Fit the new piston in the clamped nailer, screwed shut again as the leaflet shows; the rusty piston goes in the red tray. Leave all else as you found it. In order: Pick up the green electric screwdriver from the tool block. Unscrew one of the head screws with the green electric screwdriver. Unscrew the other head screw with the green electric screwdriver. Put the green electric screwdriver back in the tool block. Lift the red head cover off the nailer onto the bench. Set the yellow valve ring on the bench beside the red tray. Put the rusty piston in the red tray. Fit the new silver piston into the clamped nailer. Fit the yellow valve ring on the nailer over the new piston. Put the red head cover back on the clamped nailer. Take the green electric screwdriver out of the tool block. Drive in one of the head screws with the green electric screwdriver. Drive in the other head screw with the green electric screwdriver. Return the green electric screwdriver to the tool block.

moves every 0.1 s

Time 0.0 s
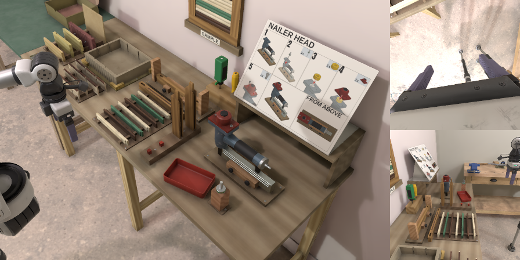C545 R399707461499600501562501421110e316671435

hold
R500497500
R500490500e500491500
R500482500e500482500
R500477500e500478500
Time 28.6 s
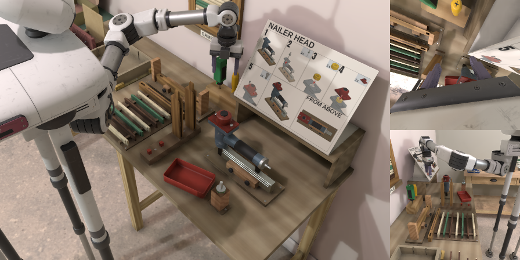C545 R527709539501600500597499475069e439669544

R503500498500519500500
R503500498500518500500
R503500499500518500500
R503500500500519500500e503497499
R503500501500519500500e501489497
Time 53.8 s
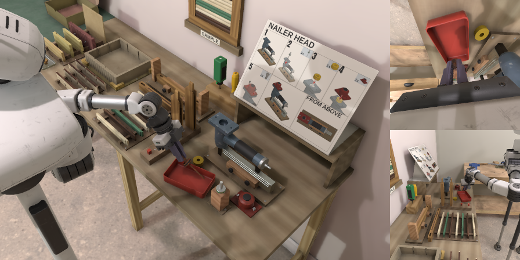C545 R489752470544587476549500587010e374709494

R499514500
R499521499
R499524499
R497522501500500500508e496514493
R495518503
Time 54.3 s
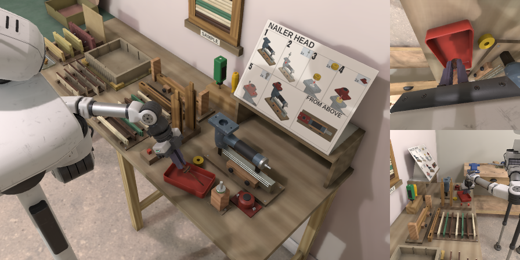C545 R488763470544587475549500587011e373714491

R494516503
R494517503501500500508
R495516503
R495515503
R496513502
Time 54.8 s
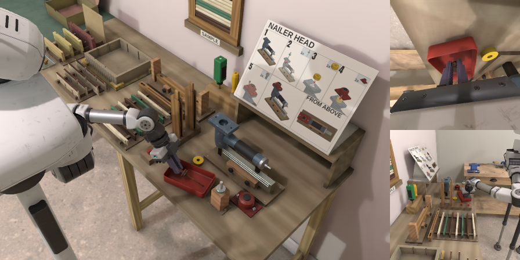C545 R485771472544586476549500587011e369718488

R498510501500500501500
R499506501
hold
hold
hold
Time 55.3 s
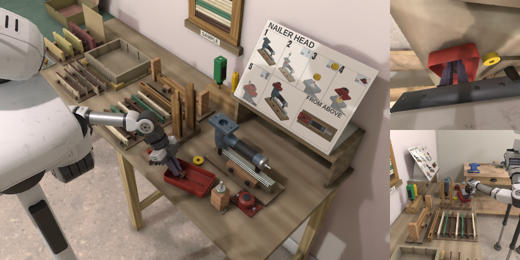C545 R485774472544587475549500587011e369719487

R500501500500500500521
hold
hold
hold
hold
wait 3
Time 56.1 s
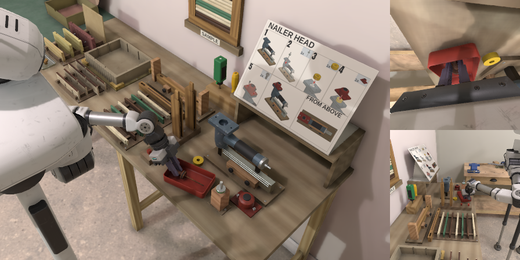C545 R484774472544586475549500587022e369719487

hold
hold
R498495501
R497488502
R495476503
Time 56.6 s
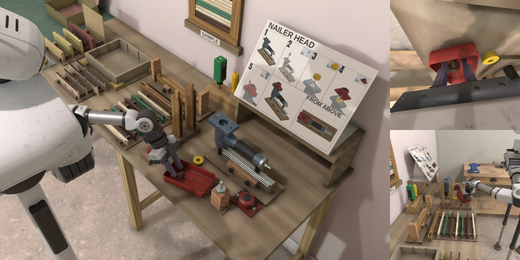C545 R484772472544587476549500587032e368717487

R493464504
R495462502501502501500e496483504
R501470497503506502500e507485510
R508479492504511503500e519484517
R513485488505515504500e530482522
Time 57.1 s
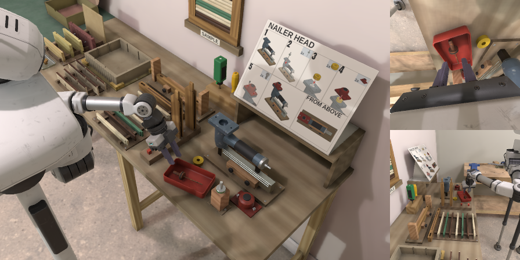C545 R483756472541588476554498584032e371708492

R516488486506516504500e536481523
R518489485506516504500
R519489485506516504500
R518488485507517504500
R518489486507517504500
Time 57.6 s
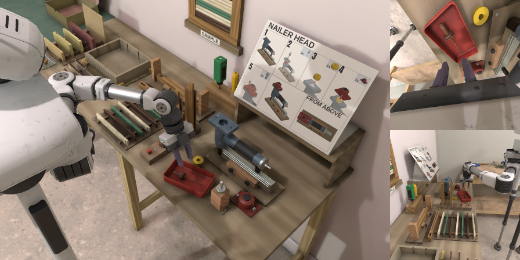C545 R493748464524594477579495561032e392697503

R518489485506516504500
R519489485506516505500
R519488486507517505500
R518489486507517504500
R518490485506516504500
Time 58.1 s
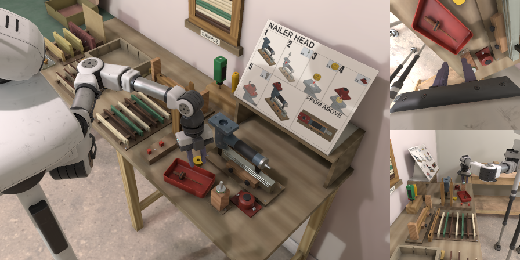C545 R503742456509598483595497533032e417687507

R519491484506516504500
R520493484507515503500
R523498479507514502500
R527503473507514501500
R527505473507512500500
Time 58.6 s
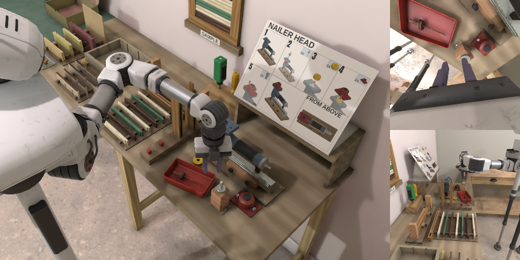C545 R515740445500600495600500504032e443680502

R520504480505508500500
R511502488503504500500
hold
hold
hold
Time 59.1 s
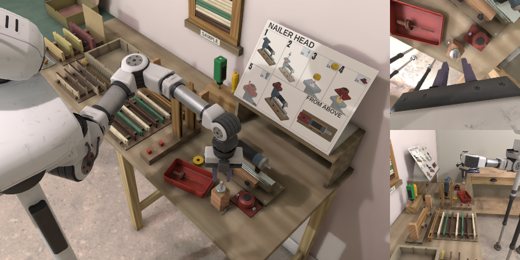C545 R521741439500600500600500497032e453679498

hold
R500506501
R501512502
R501516502
R500518501
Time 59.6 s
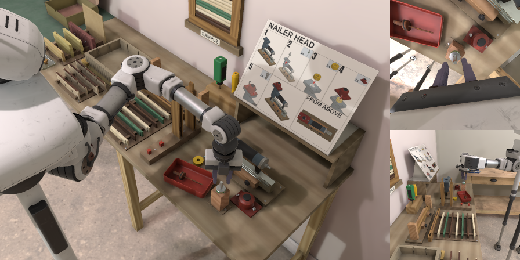C545 R521745440500600500600500497032e453681499

R500516500
R500513500
R500507500
hold
hold
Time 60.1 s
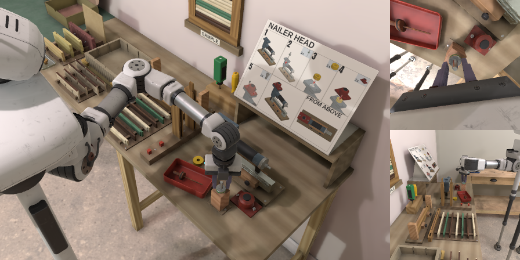C545 R521751440500600500600500497032e454684499

R500500500500501500468
hold
hold
hold
hold
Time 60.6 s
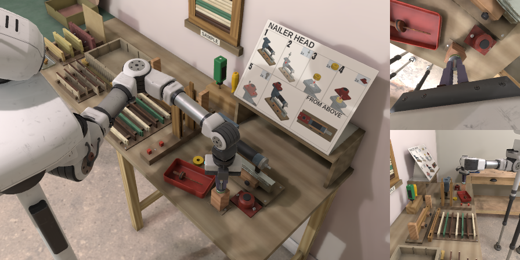C545 R521751440500600500600500496010e454684499

hold
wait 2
R500492500
R500483500
R500472500
R500463500e498485499
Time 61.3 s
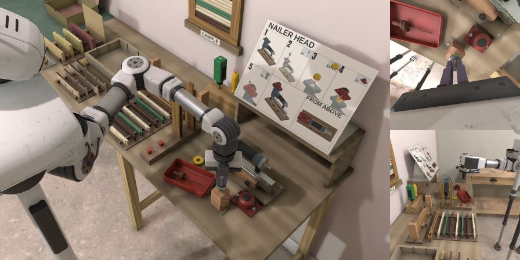C545 R521744440500600500600500496010e453680499

R500458500e497483499
R500457500
R500455501500505500500
R500452501500511500500
R501451504500514500500
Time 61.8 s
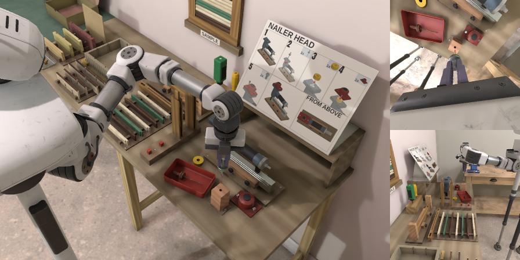C545 R521722440500600500600500490010e452670497

R501453509500515500500
R502462521500516500500
R502473534500517500500
R503485544500516500500e482491504
R504494549501515500500e479492505
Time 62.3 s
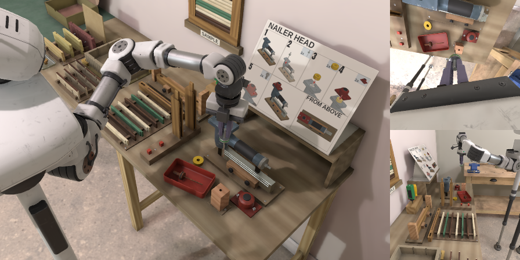C545 R522702454500600499591500459010e446664498

R504498550501514500500e484502506
R504500550500514500500e486506506
R504501551500514499500e485496503
R503501551501513499500e487494502
R503499549501513499500
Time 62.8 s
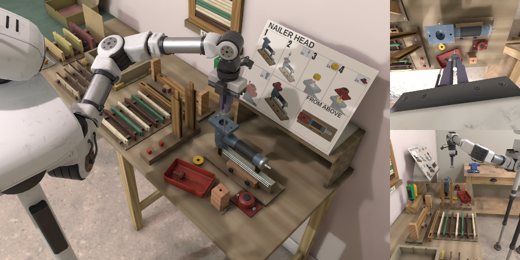C545 R524701479500600499579499439010e438663500

R503501545501512500500
R503505532501509500500
R502507518501505500500
R500505507
hold
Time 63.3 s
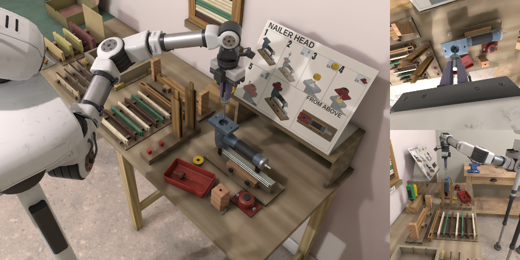C545 R525703496500600500568500427010e438666501

hold
hold
R500508499
R500516500
R500523500
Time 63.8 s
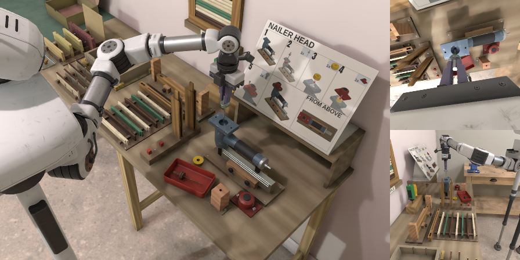C545 R525708497500600500568500427010e437668502

R500527500
R500529500
R500528500
R500528501
R500526501
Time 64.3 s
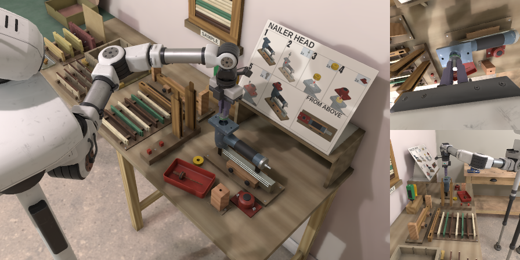C545 R525722496500600500568500427010e436675503

R500522500
R500517500
R500515500
R500515501
R500514501
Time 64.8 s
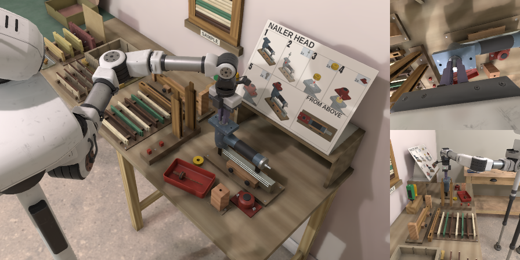C545 R525731496500600500568500427010e436679504

R500512500
R500511500
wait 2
R500508500
R500506501
R500503500
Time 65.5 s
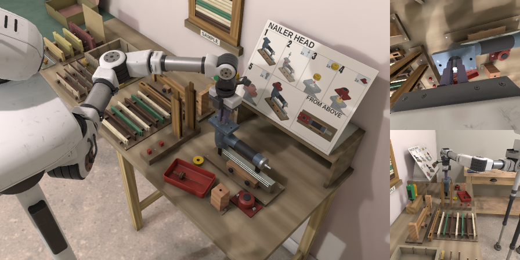C545 R525731496500600500568500427010e436679504

R500501500500500500520
hold
hold
hold
hold
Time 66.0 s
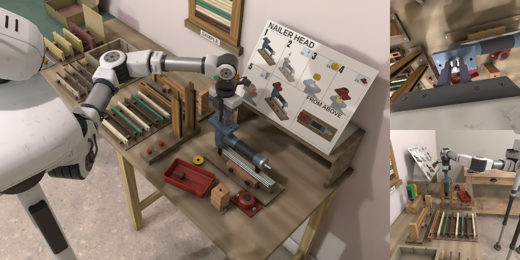C545 R525731496500600500568500427026e436680504

hold
hold
R500499500
hold
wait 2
R500492500500500500504
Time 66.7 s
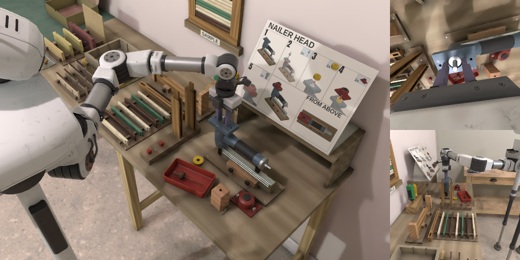C545 R525731496500600500568500427030e436679504

R498483500500500500514
R489477496
R478477492500500500524
R465487488
R457502484499500500513
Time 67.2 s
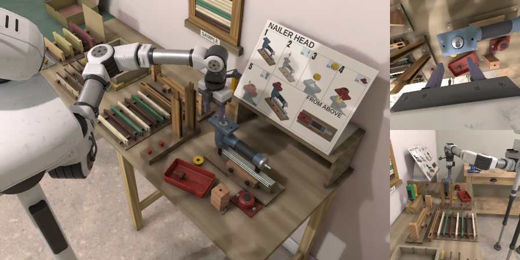C545 R513721492500600501568500427057e427674505

R462523486
R473539490
R485549494
R494552498
R498553499
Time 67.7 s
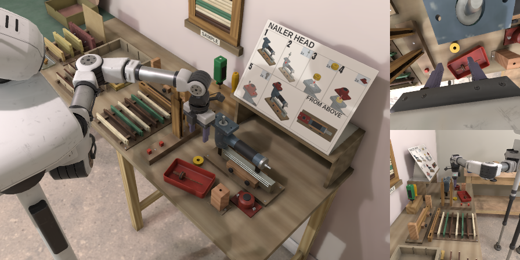C545 R503744488500600500568500427057e415685507

R499553499
R500552500
R500548500
R500537500e501520499
R500523500e500514499
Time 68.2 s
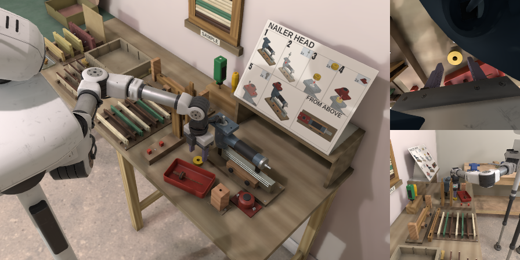C545 R503769488500600500568500427057e415697506

R500511500e501508499
R500503500
hold
hold
hold
R500507500
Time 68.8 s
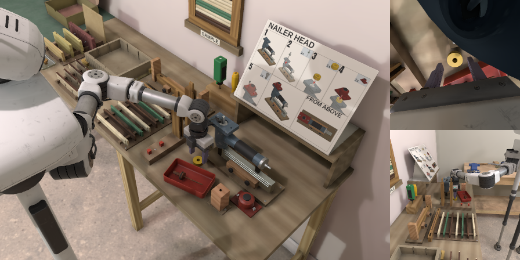C545 R503770488500600500568500427057e416699506

R500514500
R500516500
R500515500
R500509500
hold
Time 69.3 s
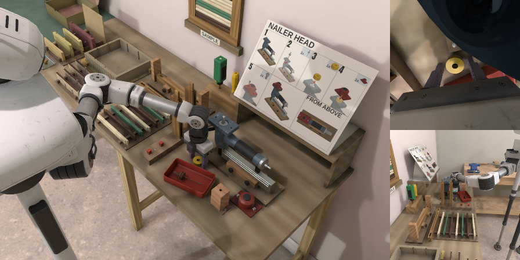C545 R503777488500600500568500427057e416703506

hold
R500500500500500500460
R500500500500500500460
R500500500500500500460
hold
hold
R500500500500500500460
R500500500500500500490
R500500500500500500490
R500500500500500500490
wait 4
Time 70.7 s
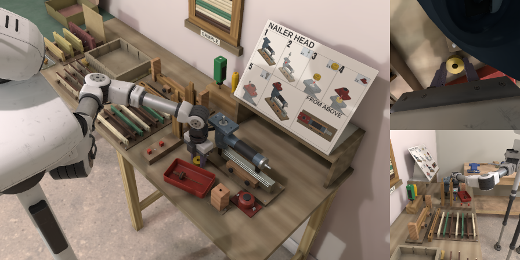C545 R503777488500600500568500427039e416703506

R500492500
R500481500
R500465500
R500453500e497478502
R500447501e499477501
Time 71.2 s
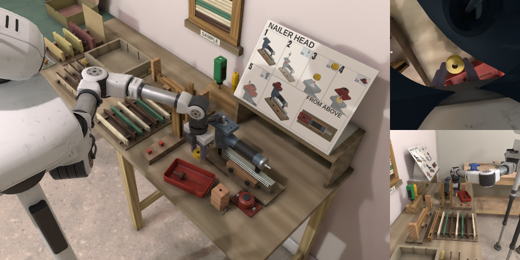C545 R503763488500600500568500427039e415696507

R500446500
R500445500
R500446500
R503446502
R509448504
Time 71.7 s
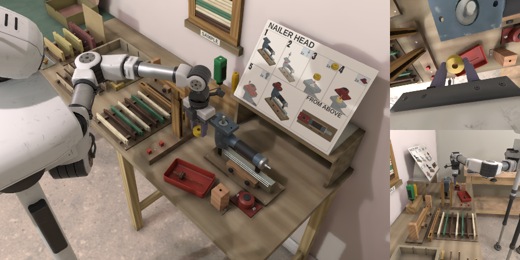C545 R503733489500600500568500427039e415681506

R521456507
R533466511
R542482515
R545496516
R531509511
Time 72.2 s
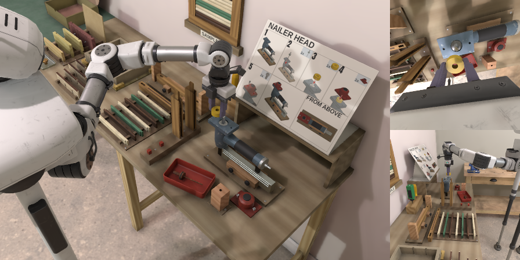C545 R519718494500600499568500427039e433673504

R514515505
R504511502
hold
hold
hold
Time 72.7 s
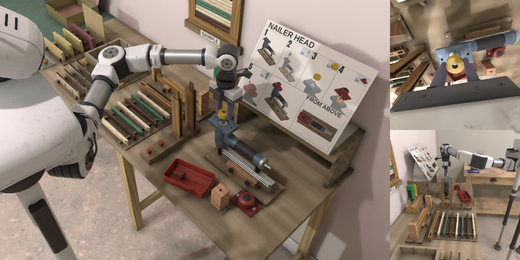C545 R525722496500600500568500427039e436675504

R500504500
R500509500
R500513501
R500515501
R500515500
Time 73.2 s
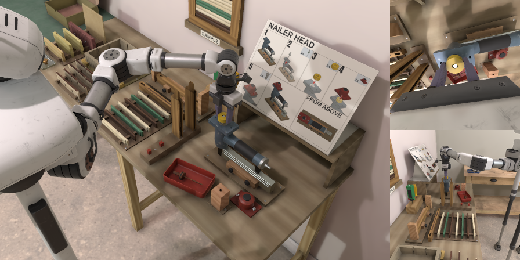C545 R525728496500600500568500427039e436677504

R500514499
R500508499
hold
R500501500
hold
R500501500500500500519
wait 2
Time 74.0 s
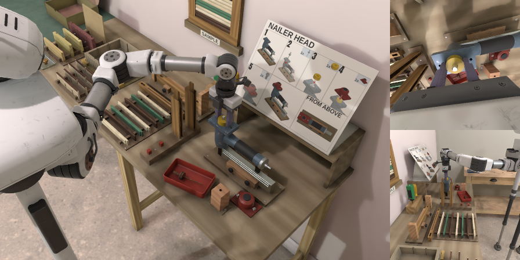C545 R525731496500600500568500427045e436679504

hold
hold
hold
R500498500
R500492500
R500485499
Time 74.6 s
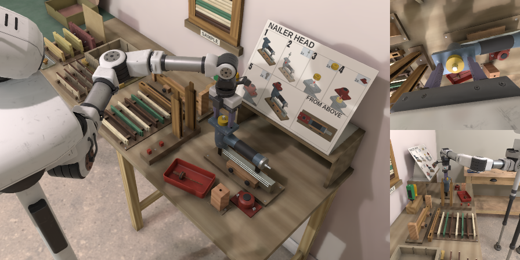C545 R525730496500600500568500427058e436679504

R503477491
R507474481500500500503
R511482468
R515494458500500500505
R517500453
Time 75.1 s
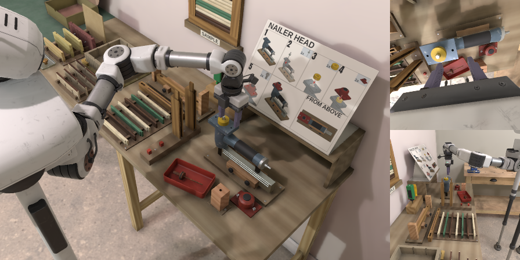C545 R530720483500600500568500427058e442673502

R517500452500500500508
R516500452
R516500452
R516501452
R516504452500500500504
